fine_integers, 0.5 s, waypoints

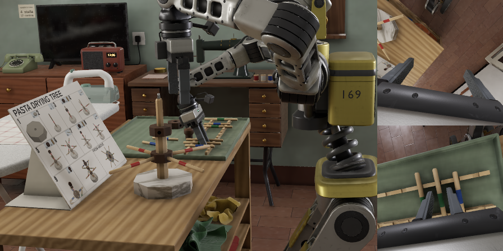R 397 -374 825, -38 0 -93, 1 100 0, 29. L 300 345 1135, 0 0 -100, -42 91 0, 110. Base. Camera -19 1634 1391, 22 -95 -24, -98 -22 -4
39655,-37387,82468,-170,-27561,-3,2892,29995,34499,113522,6807,-30667,61,11000,0,0,0

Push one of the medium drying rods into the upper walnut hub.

39713,-37329,83745,-173,-27570,-11,0,29999,34498,113522,6808,-30666,59,11000,0,2,3
